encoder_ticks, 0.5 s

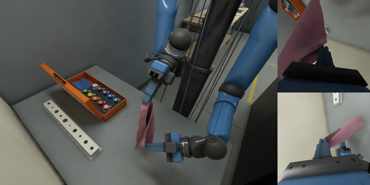R joints -39 11 129 -28 -99 -66, 506 -4 374, 73 0 -68, -68 0 -73, 2. L joints 4 4 90 60 -72 -44, 554 63 190, 41 -80 -44, 66 59 -46, 2. Torso joints 845. Base. Camera 774 164 701, -58 -44 -69, -63 77 4
1603,2168,3515,1729,927,1301,2,2092,2098,3075,2734,1232,1545,2,845,0,0,2048

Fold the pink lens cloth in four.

1604,2170,3506,1735,918,1311,0,2102,2099,3117,2676,1182,1539,0,845,0,0,2048
